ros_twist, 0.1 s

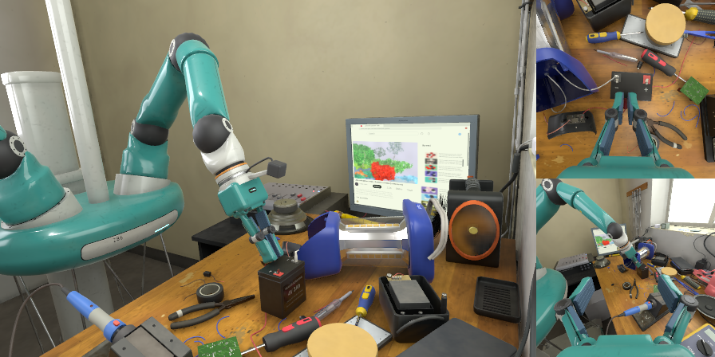R 419 -331 1024, 42 90 -7, 90 -43 -6, 96. L 627 -20 841, 47 -3 -88, -5 -100 1, 6. Camera 954 -471 1101, -56 80 -23, 83 56 -9

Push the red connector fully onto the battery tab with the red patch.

right_twist: {linear: {x: 0.000, y: 0.000, z: 0.000}, angular: {x: 0.00, y: 0.00, z: 0.00}}
right_gripper: {position: 0.096}
left_twist: {linear: {x: 0.007, y: -0.003, z: -0.017}, angular: {x: 0.00, y: 0.00, z: 0.00}}
left_gripper: {position: 0.007}
